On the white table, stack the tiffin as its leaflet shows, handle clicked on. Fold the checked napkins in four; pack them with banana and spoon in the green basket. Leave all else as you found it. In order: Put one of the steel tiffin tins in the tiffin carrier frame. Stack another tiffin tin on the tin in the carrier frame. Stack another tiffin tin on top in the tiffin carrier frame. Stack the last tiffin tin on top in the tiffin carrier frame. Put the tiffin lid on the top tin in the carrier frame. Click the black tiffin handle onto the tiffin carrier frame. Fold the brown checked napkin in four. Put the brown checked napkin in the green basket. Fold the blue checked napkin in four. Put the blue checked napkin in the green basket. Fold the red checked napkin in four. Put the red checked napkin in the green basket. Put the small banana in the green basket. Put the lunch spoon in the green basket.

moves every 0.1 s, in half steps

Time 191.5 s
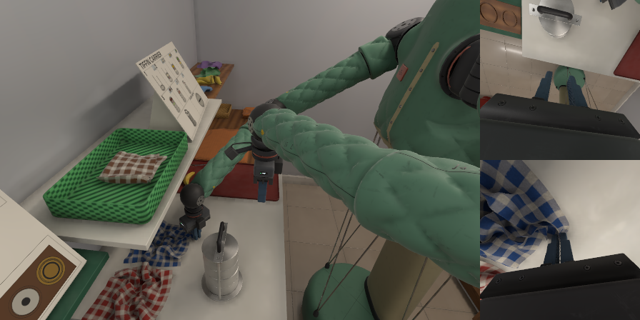C533 R460705426500600500571500571005e542606513 L516616385501600500512499599030e565534272

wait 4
R503496502
hold
hold
hold
R507488505
R509478511
R510472517
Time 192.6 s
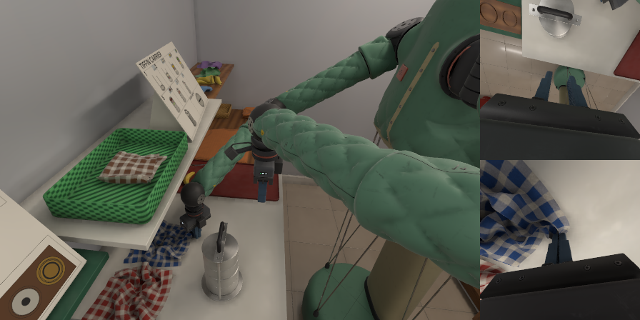C533 R461704426500600500571500571002e542605515 L516616385501600500512499599030e565534272

R512472521
R518478527500498500500
R525484534500494500500
R531490543500494500500
R531494546500494500500
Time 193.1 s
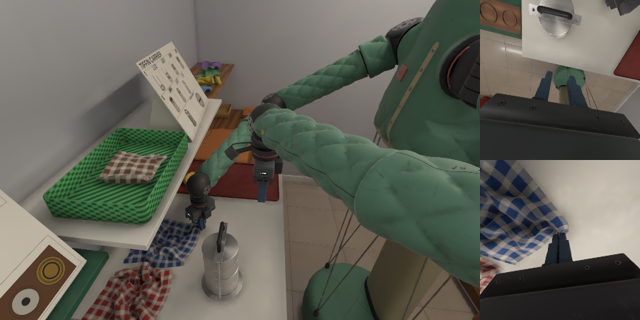C533 R465699434500600500569500573002e543604527 L516616385501600500512499599030e565534272

R532496549500492500500
R533496547500492500500
R535496548500492500500
R533496547498492499500
R532496549498492499500
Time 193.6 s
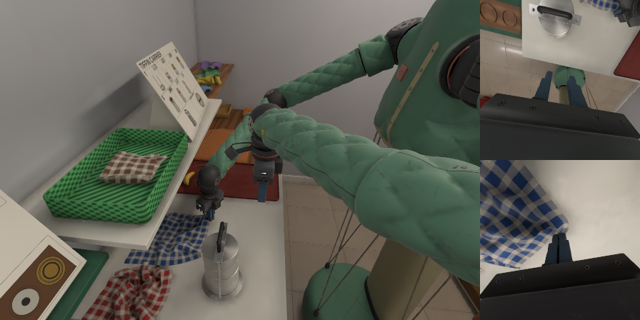C533 R473699446500600500563500577002e546603542 L516616385501600500512499599030e565534272

R532496549500492500500
R533496547500494500500
R533496547500494500500
R533496547501492498500
R533496547501492498500e519504533
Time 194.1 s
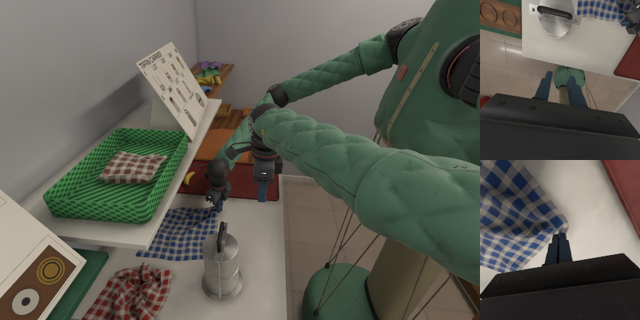C533 R481699458500600500558500581002e551602556 L516616385501600500512499599030e565534272

R533496547500492500500
R534498550500492500500
R532496549500492500500
R533496547498494499500
R532496549500494500500
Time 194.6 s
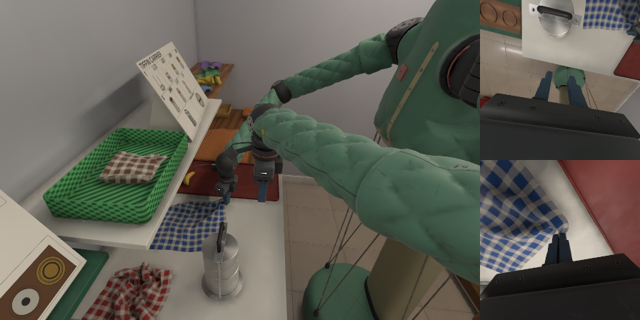C533 R489698470500600500553500585002e557600568 L516616385501600500512499599030e565534272

R531496546500492500500
R527496538
R521498529500496500500
R513498516
hold
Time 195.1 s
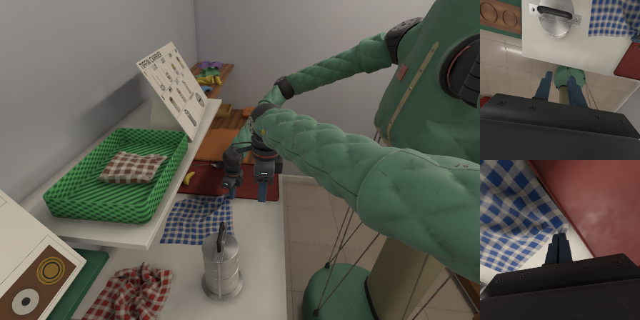C533 R494698479500600500549500587002e562599577 L516616385501600500512499599030e565534272

hold
hold
L504506512500498500500
L505516525
L505532545500494500500
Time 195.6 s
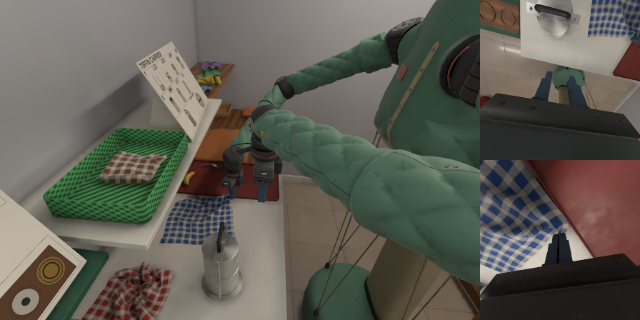C533 R494698479500600500549500587002e562599577 L516618387501600501511499599030e563535274

L505546559500492500500
L506558572500490500500
L506566579499490502500e422536570
L504570578499488502500e424536574
R503496499500498500500 L501574576500488500500
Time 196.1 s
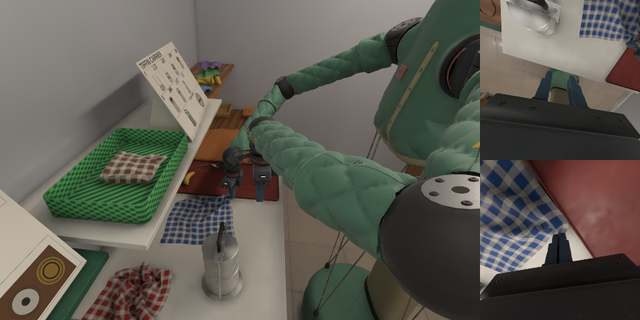C533 R494698479500600500549500587002e562598576 L516633405501600500502500600030e546542288

L493576566502490501500
L487578554502492501500
L482580541500492500500e460548558
L476582535500492500500e464546555
L472584529500492500500e471550553
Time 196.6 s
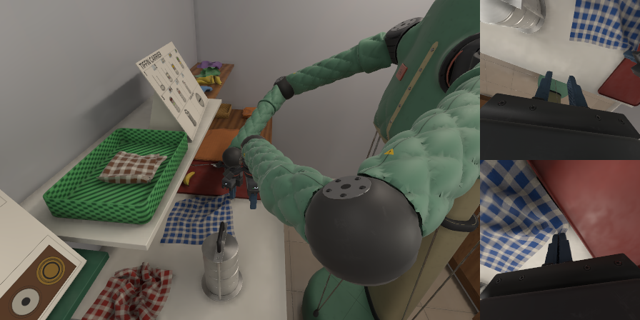C533 R494698478500600500548500588002e562599576 L512654418501600500494500600030e535554302

L472584527501494503500e476550549
L470582526501494503500e477550550
L471582524500492500500e479550551
L473582525500492500500e481552552
L473584525501494503500e482552554
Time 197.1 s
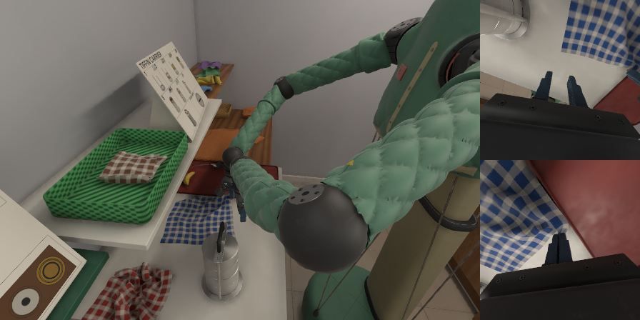C533 R494698479500600500548500588002e562598576 L504677424501600500487500599030e530566314

L475578522501494503500
L479566517500494500500
L486554513
L490548508
L491542506e493528534
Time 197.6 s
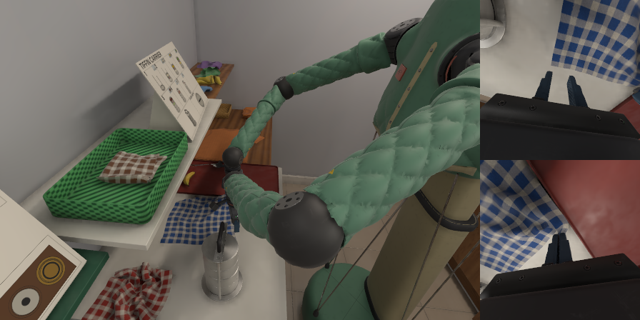C533 R494698479500600500548500588002e562599577 L498694428501600500484500599030e529577322

L494542505e494522530
L497536505
L498530503
L499516502
hold
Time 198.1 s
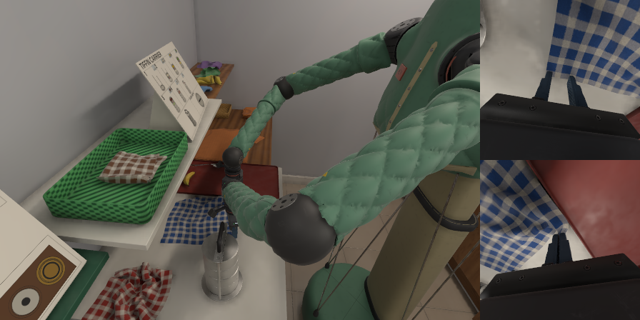C533 R494698479500600500548500588002e562598576 L497704429501600500484500599030e529581326

hold
hold
hold
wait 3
L500502500
L498506499
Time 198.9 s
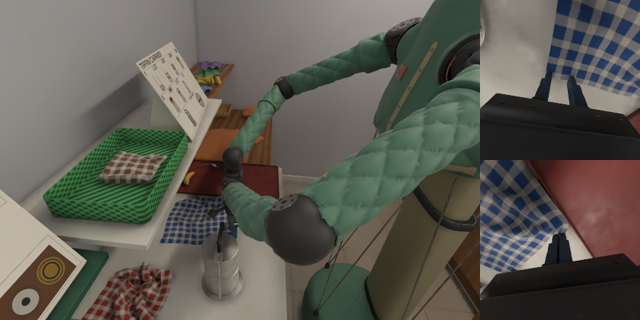C533 R494698479500600500548500588002e562598576 L496704429501600500484500599030e529581326

L499508502
L499506502
hold
L500500500
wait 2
L503500499500500500497
hold
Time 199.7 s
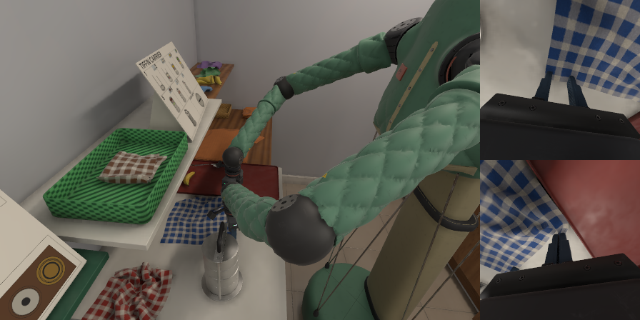C533 R494698479500600500548500588002e562598576 L496706429501600500484500599030e529582327

hold
hold
L502500501499500502496
hold
hold
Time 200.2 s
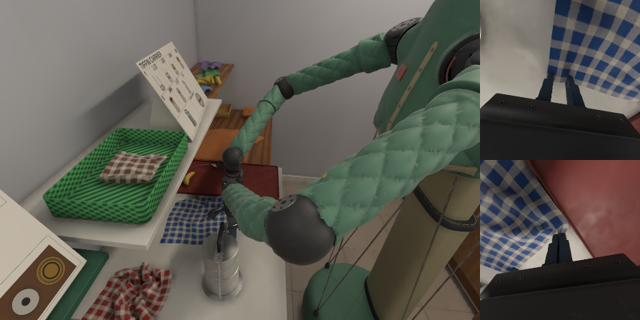C533 R494698479500600500548500588002e562598576 L496706429501600500484500599023e529582327

hold
L501498498500500500496
hold
hold
hold
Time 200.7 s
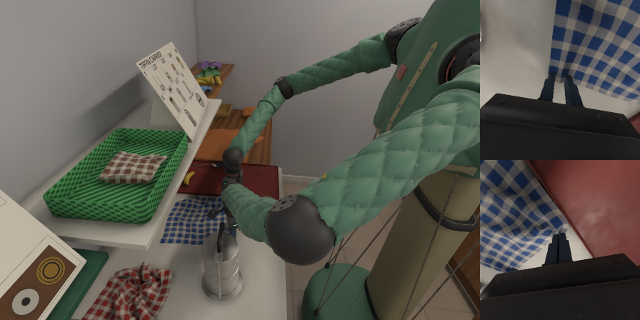C533 R494698479500600500548500588002e562598576 L496706429501600500484500599019e529582327

L503500499500500500497
hold
hold
hold
L502500501500500500495
hold
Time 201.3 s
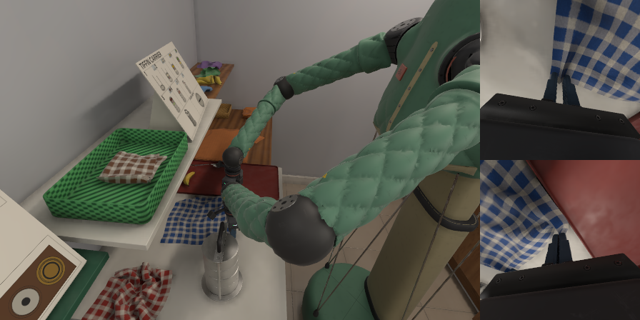C533 R494698479500600500548500588002e562598576 L496706429501600500484500599012e529582327

hold
hold
L503500499500500500497
hold
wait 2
L503500499500500500495
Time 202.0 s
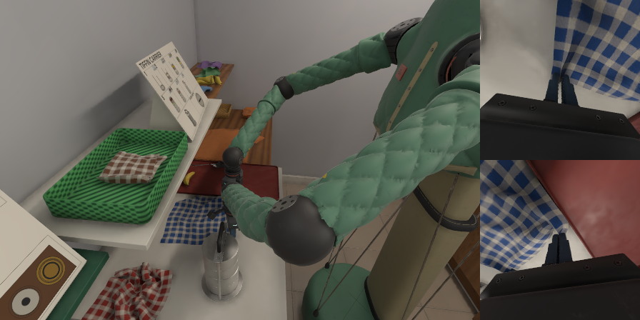C533 R494698479500600500548500588002e562598576 L496706429501600500484500599008e529582327

hold
hold
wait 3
R504492501 L504488498
R507486500 L504478498
R510482500 L505468496
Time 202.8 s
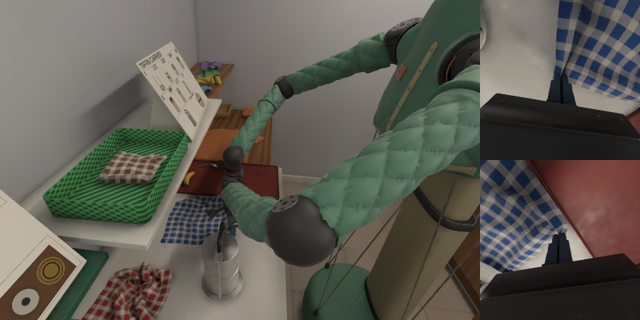C533 R495697479500600500548500588002e562598577 L496703429501600501484499599002e529582326

R513480499500498500500 L508464496500502500500e494482498
R525474495499490497500 L516458491499508497500
R537464492498482496500 L522450489499514497500
R548454490498472496500 L531442483499520494500
R555446487499466494500 L538434480499524494500
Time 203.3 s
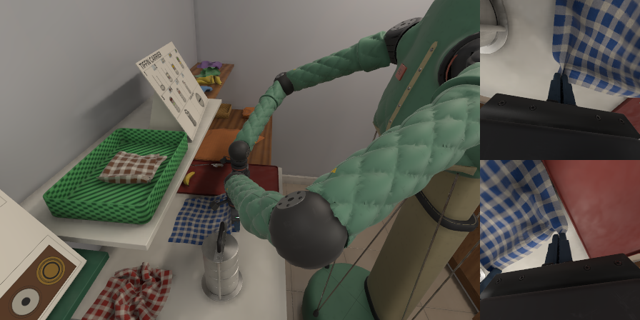C533 R503688477502600499534500594002e562594581 L501691426503600500495500600002e529574320

R560442483499464494500 L541430480500526493500e500460476
R560442483497466493500 L544430479500524493500e500458476
R562440484498474492500 L545430480500520493500e503460475
R562438484498484492500 L552430480498512492500
R562434484498492492500 L555430484498506492500
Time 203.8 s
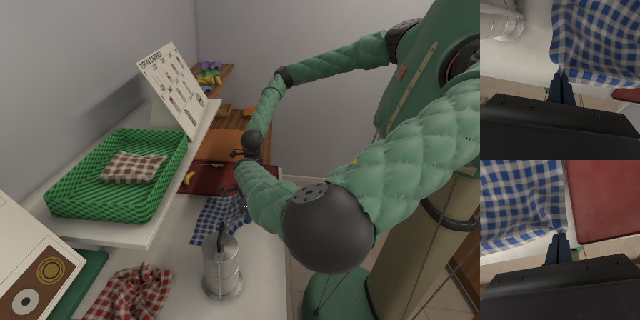C533 R519673472508600499512500599002e562588585 L512673420509600499512500599002e531563311

R561434486498498492500 L557432484498502492500
R562432487498500492500 L559430485498500492500
R562432487500500490500 L561430486498500492500e509468477
R561432486500500490500 L560432488498500492500
R561432486498500492500 L561432489498500492500
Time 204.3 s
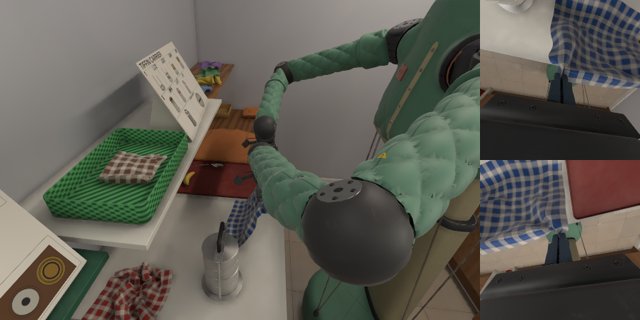C533 R534656469516599498512500599002e562583588 L527656416516599499512499599002e535555302

R562432487498500492500 L562434487498500492500
R561436486500500493500 L560436488498500492500
R557442488500500493500 L557442488498500492500
R550452491500500493500 L550450491498500492500e506480487
R546460493499500494500 L548458494e503480492
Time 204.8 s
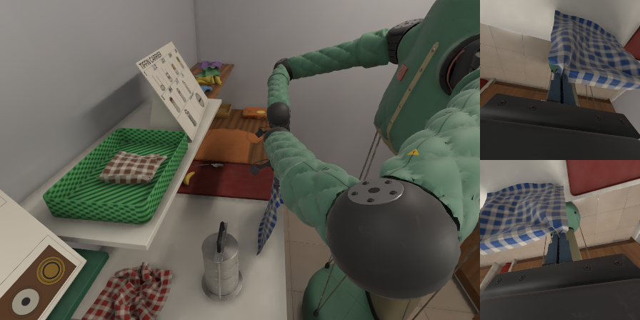C533 R547643466521598498512500599002e561580589 L540643413522598498512499599002e540550296

R548460494499500494500 L548460494499500494500
R549462495499500494500 L548462494499500494500
R547464496499500494500 L545462495499500494500
R539470496 L539468496
R531476497499500497500 L531476497499500497500
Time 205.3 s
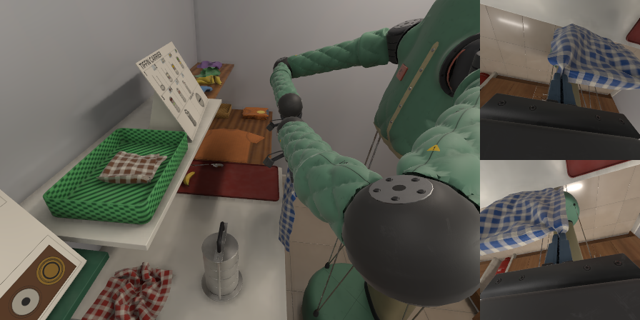C533 R559634464525597497512500599002e561578590 L552633412526597498512499599002e542546292

R516486499 L517486500
R507494500
L503498502
hold
hold
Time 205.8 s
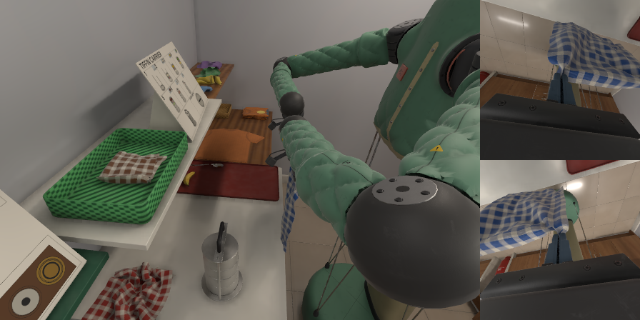C533 R560633463526597497512500599002e561578590 L553632411526596498512499599002e543546292

hold
hold
R504498501 L503498502
hold
R503498502
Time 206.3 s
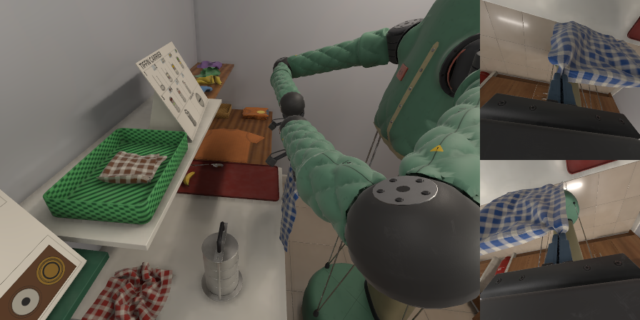C533 R560633463526597497512500599002e561578590 L553632411526596498512499599002e543546292

hold
hold
hold
hold
hold
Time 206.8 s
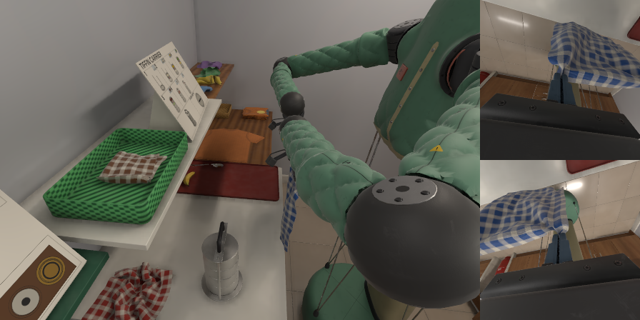C533 R560633463526597497512500599002e561578590 L553632411526596498512499599002e543546292

hold
hold
hold
hold
R512504501499500494500 L513502502499500494500
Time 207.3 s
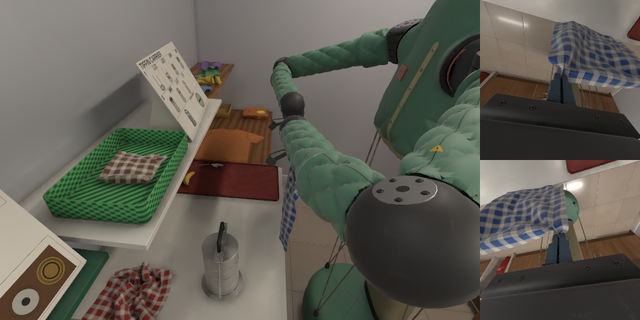C533 R560633463526597497512500599002e561578590 L553632411527596498512499599002e543546292

R524510500498500489500 L524508500498500489500
R540518498498500482500 L540518498498500482500
R547524496498500479500 L547524496496500478500e493520510
R547534496497500476500 L547532496496500478500e493524510
R539542496496500481500 L538542497496500481500e493530514
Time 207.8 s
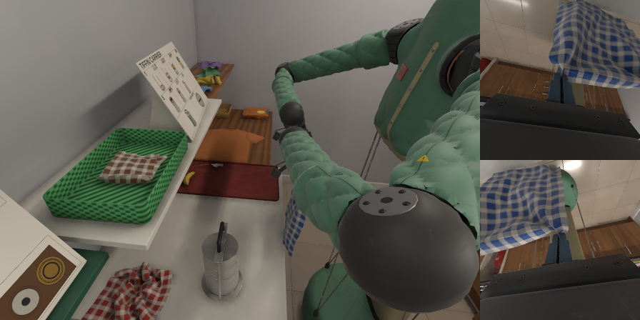C533 R570640462542590495512500599002e564585589 L563639410543590495512500599002e542551293

R524552500498500489500 L526550501e494532513
R513558502 L513558502501500496500e494532515
R504562501 L506560502
R497560501 L499560502
R486556503501500503500 L486556503499500504500
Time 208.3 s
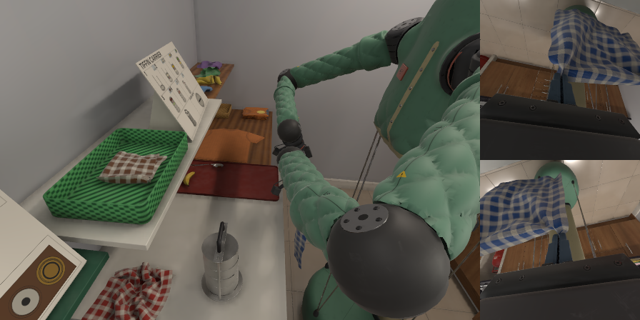C533 R571656462545589495512500599002e568592588 L565655410546589495512499599002e542559296

R471550507501500506500 L471552504500500507500
R453536509502500508500 L453536509502500508500
R440526509500500510500 L440526509500500510500
R433518509501500513500 L434518510501500513500e481494521
R433514509501500513500 L434514510501500513500
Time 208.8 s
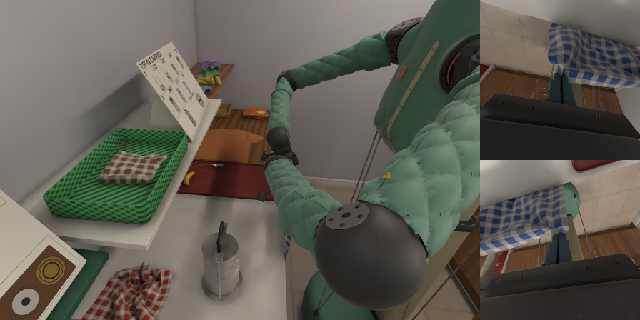C533 R559664464539592495512500599002e567593587 L552663412540592496511500599002e539562299

R434512510501500513500 L434512510502500511500
R433512512502500511500 L433514509502500511500
R434514510502500511500 L433514509502500511500
R433514509502498511500e480488486 L432514511501500513500
R434514510501500513500e482488487 L434514510499500512500
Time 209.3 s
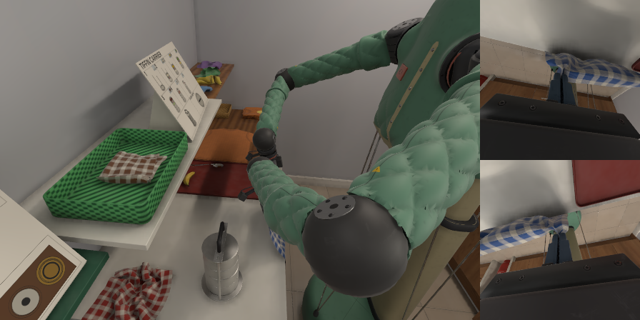C533 R539668466529596497512499599002e564591585 L532668414530595497512499599002e537562303

R432514511501500513500 L434514510501500513500
R437514510500500510500 L437512510502500511500e483502525
R437512510502500511500 L437512510502500511500e482502526
R437512510502500511500 L437512510502500511500e481502528
R437514510501500513500 L438514508502500511500
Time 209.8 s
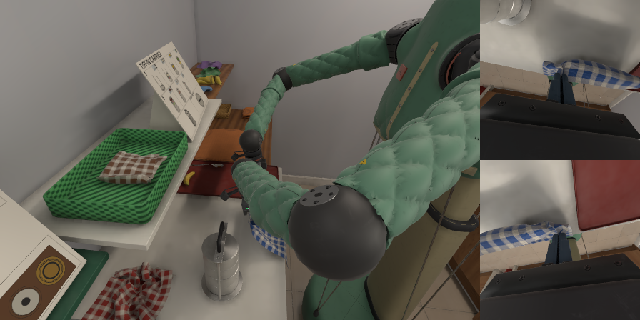C533 R522672468521598498512500599002e560589582 L515672416521598498512499599002e533561308

R440514509501500513500 L440514509500500510500
R438514508502500511500 L438514508499500512500
R438512508502500511500 L437514510501500513500
R437514510500500510500 L437514510501500513500e483510532
R444516510500500510500 L443514509500500510500e483508532
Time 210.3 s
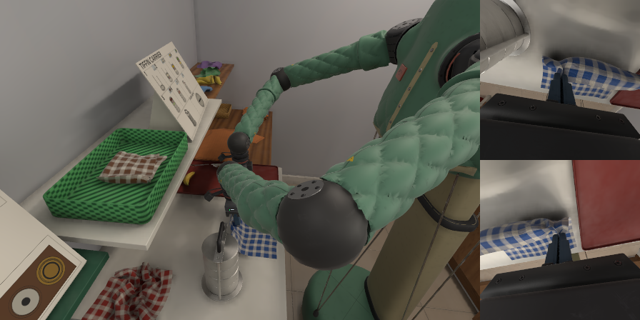C533 R505677470512599499512500599002e557588579 L499677418512599499511500599002e530563312

R447516510500500510500 L447514510500500510500e484510530
R451518507500498510500 L453518509502500508500e486516531
R454518507500500507500 L455520508502500508500e487516530
R457518506501500506500 L457518506
R458520508503500507500 L458520505501502506500
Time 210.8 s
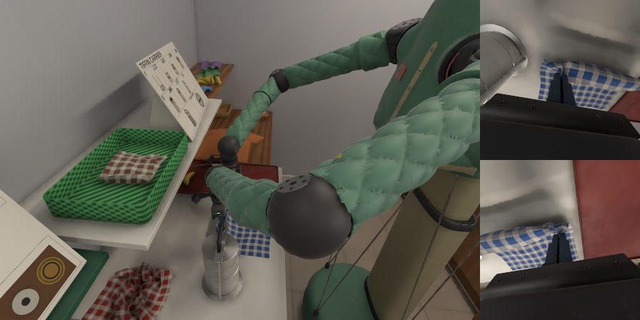C533 R492682472505600500512500599002e555589575 L486682420506600500512499599002e528565318

R459522506502500508500 L458520508500502507500
R459520506500500507500 L459522506500500507500
R464516507501500506500 L465518505501500506500
R471512507499500504500 L472512505501500506500
R486506503 L487504505
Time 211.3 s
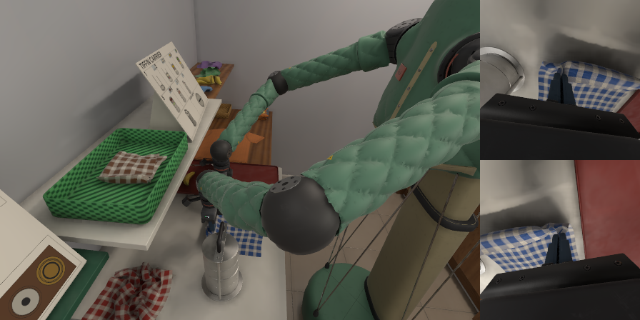C533 R483687473501600500512500599002e553590571 L476687421501600501512499599002e526569322

hold
L502496501
hold
R502496501
R502498501502500501500
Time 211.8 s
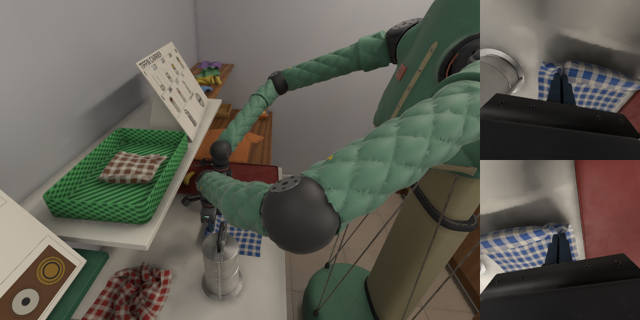C533 R482687473500600500512500599002e553591571 L476687421501600501512499599002e526569323

hold
hold
L502496501
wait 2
L504498501
R513500499 L514502497e495502511
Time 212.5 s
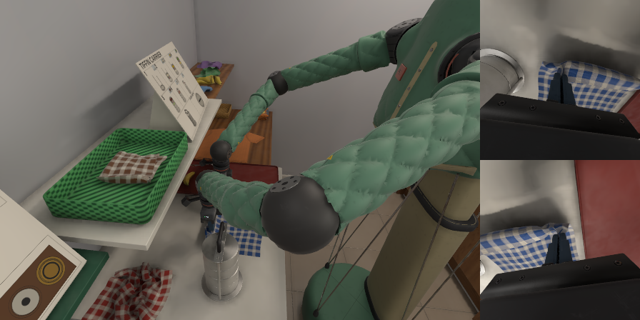C533 R483687473500600500512500599002e552591570 L476688421501600501512499599002e526569323

R526506498 L527506497e498506506
R541512497500498500500 L541510494500498500500e504514501
R549514495 L553514493e509518494
R555516492 L559514492e509516494
R555518494500498500500 L557516491
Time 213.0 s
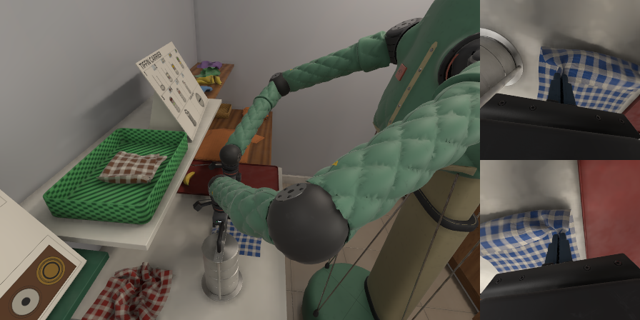C533 R494691471500600500511500599002e555593573 L487691419501600501511499599002e528570319

R553516493 L555516492500498500500
R551514494 L553516493
R549514493 L552514495
R548514494 L549512495e504514501
R547512496 L547510496e502508501
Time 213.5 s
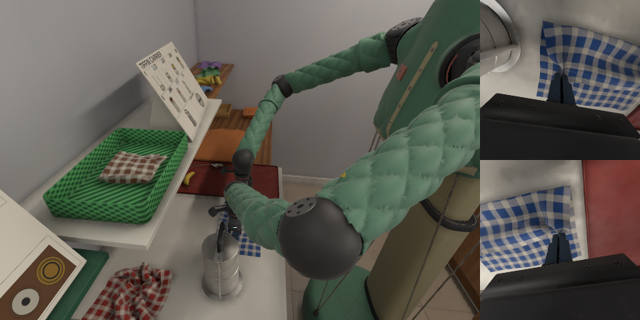C533 R506696469500600501511499599002e559596575 L500696417501600501510499599002e532573315

R548510497 L547508496
R547510496 L548510494
R545510495 L547510496
R547512496 L547510496
R547512496 L547512496
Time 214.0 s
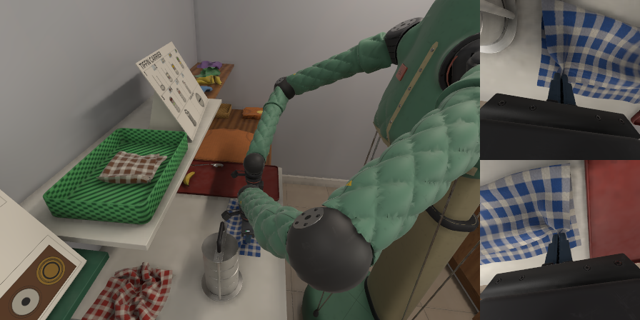C533 R518699468500600501511499599002e563599577 L512699416501600501510499599002e535575312

R541510497 L539512496
R531508497 L533508498e500510507
R526508498 L526508498
R524508497 L523508499
R523508499 L523508499
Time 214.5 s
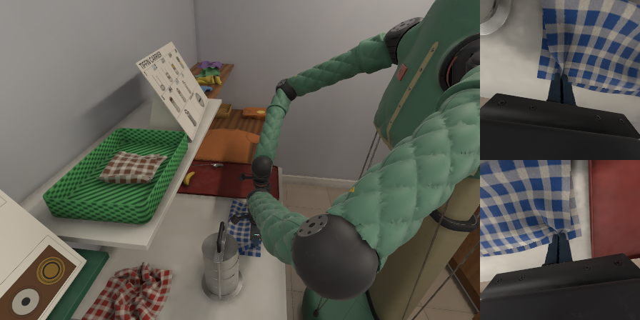C533 R525702467500600500511500599002e565602578 L519702415501600501510499599002e537578310

R520508499 L520506499
L513502499
R506500502
hold
hold
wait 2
